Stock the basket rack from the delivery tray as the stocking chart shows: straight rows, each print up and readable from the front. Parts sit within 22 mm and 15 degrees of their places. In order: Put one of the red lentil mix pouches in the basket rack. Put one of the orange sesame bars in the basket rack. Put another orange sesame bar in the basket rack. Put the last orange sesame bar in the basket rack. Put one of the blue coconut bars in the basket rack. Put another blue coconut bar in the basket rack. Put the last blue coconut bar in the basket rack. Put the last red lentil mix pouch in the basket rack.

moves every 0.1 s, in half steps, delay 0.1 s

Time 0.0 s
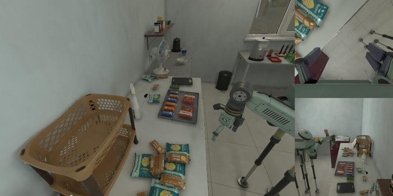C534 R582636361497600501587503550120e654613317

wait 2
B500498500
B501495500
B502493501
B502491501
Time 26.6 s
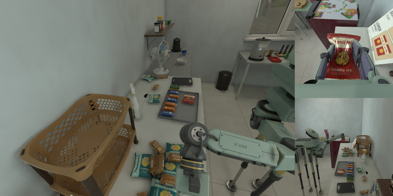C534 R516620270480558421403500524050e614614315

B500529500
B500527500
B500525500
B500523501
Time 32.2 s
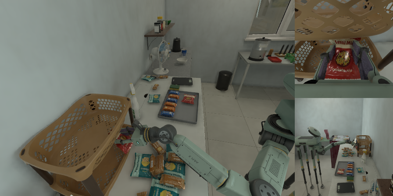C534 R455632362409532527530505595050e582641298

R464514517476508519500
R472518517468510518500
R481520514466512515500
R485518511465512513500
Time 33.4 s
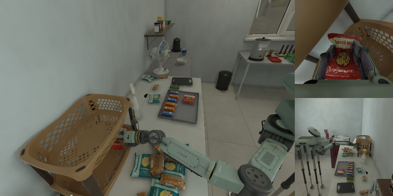C534 R445640370408525531539570560050e578632304

R498504508463512509500
R496506507463512509500
R492506507463512509500
R487510505463512509500
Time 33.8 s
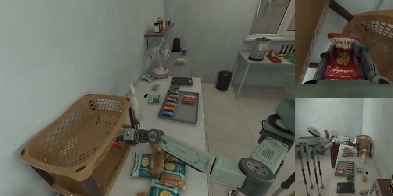C534 R445641372409527532538585536050e578625307

R480512506463512509500
R474514507466512507500e483486531
R468516506471508504500
R462520504477506501500
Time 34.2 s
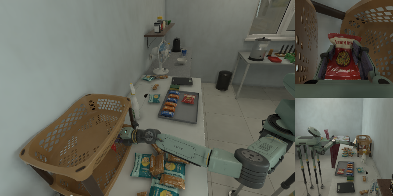C534 R441643373410530532535593509050e576619312

R458520506484502499500
R458522504493496494500
R458524504506492491500
R458522504515488487500
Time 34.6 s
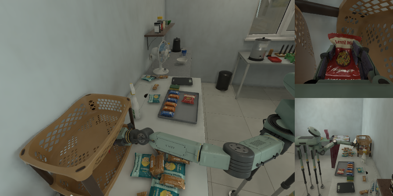C534 R433647374411535530536593498050e571621321

R465524503524484484500
R469522502528480483500
R476520499530480484500
R480520500530480484500
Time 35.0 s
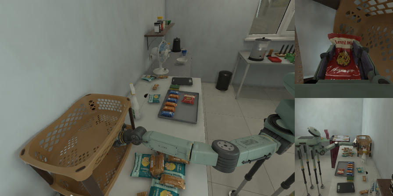C534 R425652374412540527545588515050e565628329

R486518499530480486500
R490516498530480486500
R495516497531480486500
R496516497532480484500
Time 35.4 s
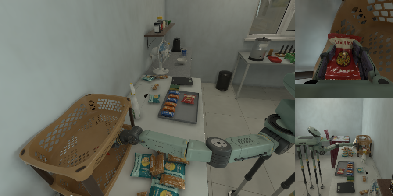C534 R422656374413544524550577540050e562631335

R498514498530480484500
R502512498530482486500
R505514497530482484500
R507514495528482483500
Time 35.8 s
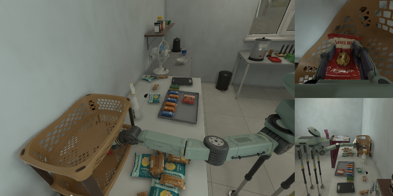C534 R422659374415548522550560562050e561632338

R508514500528482481500
R508514500528482481500
R511512498529482479500
R513512499529480479500
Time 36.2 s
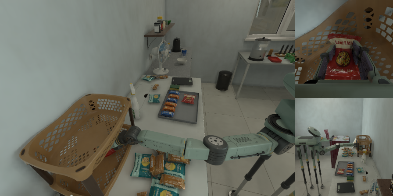C534 R423662373419554522547539579050e561633339

R512512500527482479500
R514514501525482479500
R515514499525480477500
R517514497525480477500
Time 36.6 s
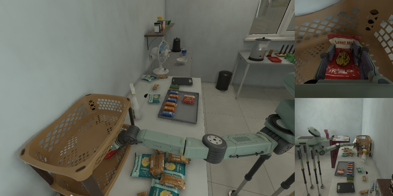C534 R426665373424561523540515590050e561633341

R519514498523480476500
R518516500519482475500
R512510500512488484500
R506506501506496493500
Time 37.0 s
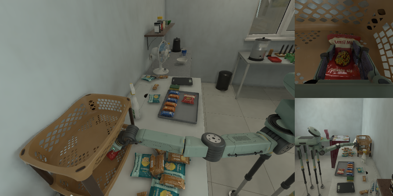C534 R429667373432569524528494596050e560633343

R500502498
hold
hold
R500500500500500500540
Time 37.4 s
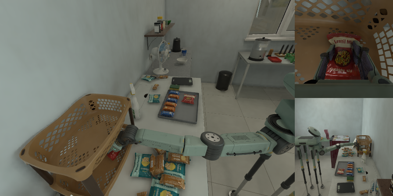C534 R430668373434571524526491596050e560633344

R500500500500500500540
R500502500500500500540
R500500500500500500540
R500500500500500500540
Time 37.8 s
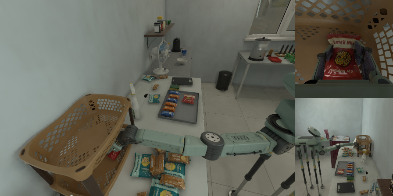C534 R430668373434571525526491596065e560633344

R500498500500500500540
R500500500500500500532
hold
R500500500
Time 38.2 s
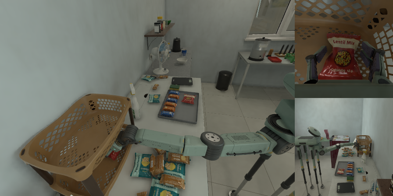C534 R430668373434571525526491596099e560633344

hold
R498498502498500502500
R489492506493508513500
R479486512487518524500
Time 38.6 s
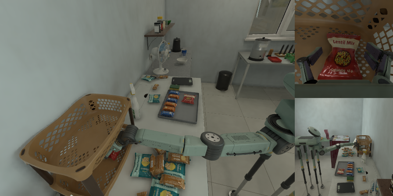C534 R430668373433571524526491596114e560633344

R477484514484522527500
R478482516484522527500
R480482516484522527500
R482484517482522527500
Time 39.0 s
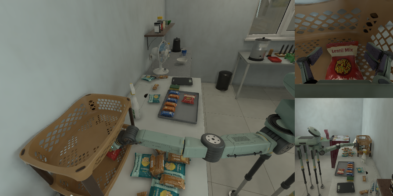C534 R426665376426561527539507592114e560634342

R485486515480522527500
R485484515480522527500
R487482514480520527500
R489482514480520527500
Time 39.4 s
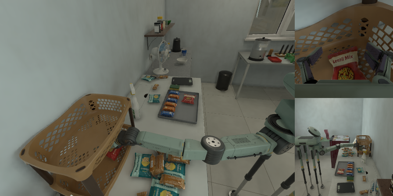C534 R422662379420551532550527582114e560637341

R493482515478520526500
R494482511478520526500
R496480511478520526500
R498480510479518524460
